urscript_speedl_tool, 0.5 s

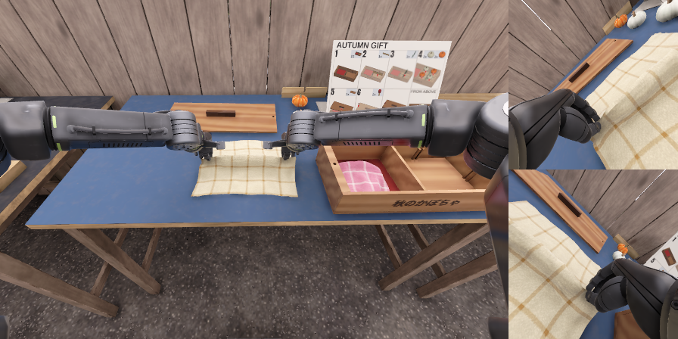R 96 429 465, 1 100 4, 0 -4 100, 0, tips 14 39 101, 18 50 105, 4 50 104, -11 46 102, -24 48 92. L -139 430 465, 0 100 4, -1 4 -100, 0, tips 14 -38 102, 17 -49 105, 3 -48 103, -10 -45 102, -24 -47 92. Base. Head 0 46. Camera 482, 0 72 69, 100 0 0

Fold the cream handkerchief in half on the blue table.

speedl(in_tool([-0.001, 0.001, -0.013, 0.01, 0.00, 0.00]), a=5) # right
rq_move(255) # right
set_thumb([0.000, 0.003, 0.000]) # right
set_index([0.000, 0.000, 0.000]) # right
set_middle([0.000, 0.000, 0.000]) # right
set_ring([0.000, 0.000, 0.000]) # right
set_little([0.000, 0.000, 0.000]) # right
speedl(in_tool([-0.001, -0.001, -0.013, -0.01, 0.00, 0.00]), a=5) # left
rq_move(255) # left
set_thumb([0.000, 0.000, 0.000]) # left
set_index([0.000, 0.000, 0.000]) # left
set_middle([0.000, 0.000, 0.000]) # left
set_ring([0.000, 0.000, 0.000]) # left
set_little([0.000, 0.000, 0.000]) # left
set_base([0.000, 0.000, 0.000])
set_head([0.00, 0.00])
